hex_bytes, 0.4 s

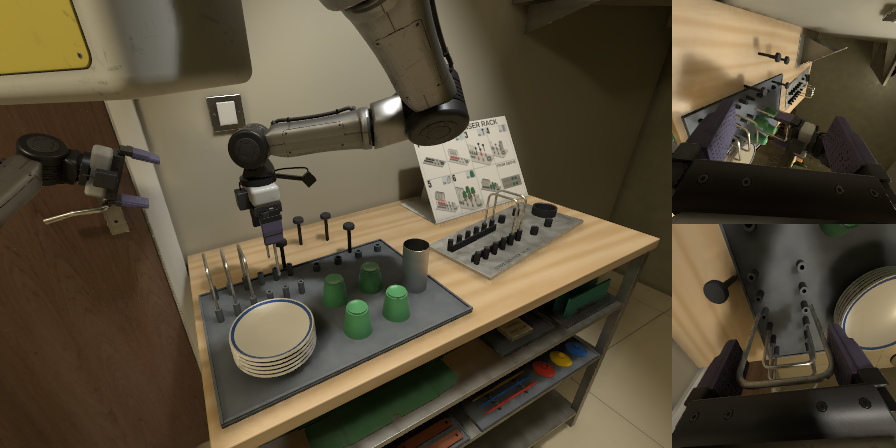R -163 303 604, 0 100 0, 45 0 -90, 85. L -426 208 677, 76 45 48, 44 -89 14, 94. Base. Camera 474, -3 45 89, 100 6 0

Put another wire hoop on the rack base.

C868CF7AC7FA7F87B634C800800800800800800000800800800
